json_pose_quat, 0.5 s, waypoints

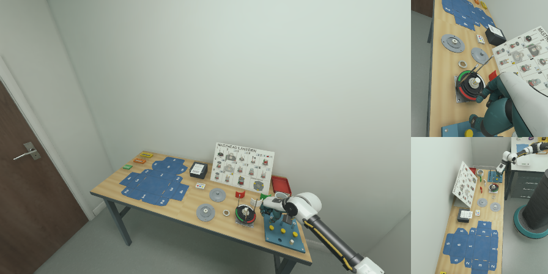R 425 -404 940, 0 4 -100, 90 44 1, 13, tips 14 27 124, 15 66 125, 6 44 74, -10 40 66, -22 39 60. Base. Head -12 27. Camera 77 -26 1593, 87 -18 -45, -21 -98 0
{"arm": {"position": [0.425, -0.404, 0.940], "rotation": [0.011, -0.530, -0.848, -0.015], "gripper": 0.013, "thumb": [0.014, 0.027, 0.124], "index": [0.015, 0.066, 0.125], "middle": [0.006, 0.044, 0.074], "ring": [-0.010, 0.040, 0.066], "little": [-0.022, 0.039, 0.060]}, "base": [0.000, 0.000, 0.000], "head": [-0.209, 0.471]}

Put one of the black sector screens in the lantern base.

{"arm": {"position": [0.492, -0.496, 0.903], "rotation": [0.055, -0.712, -0.698, -0.060], "index": [0.016, 0.067, 0.126], "little": [-0.021, 0.039, 0.060]}, "base": [-0.001, 0.000, -0.001]}
